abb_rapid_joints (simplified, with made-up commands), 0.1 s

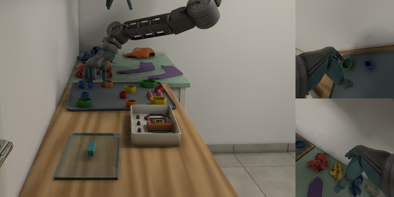R joints 47 86 -62 137 -135 61 -118, 432 -299 349, 1 1 -100, 100 0 1, 96, tips 15 -12 123, 21 106 124, 4 106 125, -13 107 122. L joints 22 38 -47 85 5 -68 81, 548 317 81, -1 1 -100, -80 -61 0, 49, tips 15 -3 124, 15 -91 126, 6 -44 74, -10 -41 65. Torso joints 545. Base. Camera 508 1805 447, -11 -96 -27, -99 11 2
T_ROB_R: MoveAbsJ [47.4,85.8,-61.6,137.5,-135.0,61.4,-117.7], v10, fine, tool0;
T_ROB_R: g_MoveTo 96.0;
T_ROB_R: Set_thumb [14.9,-12.0,123.1];
T_ROB_R: Set_index [21.1,105.6,124.2];
T_ROB_R: Set_middle [4.0,106.3,125.3];
T_ROB_R: Set_ring [-12.5,106.7,121.6];
T_ROB_L: MoveAbsJ [22.3,37.8,-47.3,85.0,5.2,-68.1,81.4], v10, fine, tool0;
T_ROB_L: g_MoveTo 49.0;
T_ROB_L: Set_thumb [15.1,-3.2,124.5];
T_ROB_L: Set_index [15.2,-90.6,125.7];
T_ROB_L: Set_middle [6.2,-43.7,73.9];
T_ROB_L: Set_ring [-9.9,-40.5,65.5];
Set_torso [545.3];
Set_base [0.0,0.0,0.0];

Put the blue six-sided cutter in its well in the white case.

T_ROB_R: MoveAbsJ [47.3,85.8,-61.6,137.5,-135.0,61.3,-117.6], v10, fine, tool0;
T_ROB_L: MoveAbsJ [26.7,31.9,-49.8,78.7,5.1,-63.2,75.2], v400, fine, tool0;
T_ROB_L: g_MoveTo 49.6;
T_ROB_L: Set_thumb [15.1,-2.9,124.5];
T_ROB_L: Set_index [15.3,-90.8,125.7];
T_ROB_L: Set_middle [6.2,-43.3,73.6];
T_ROB_L: Set_ring [-9.9,-40.5,65.6];
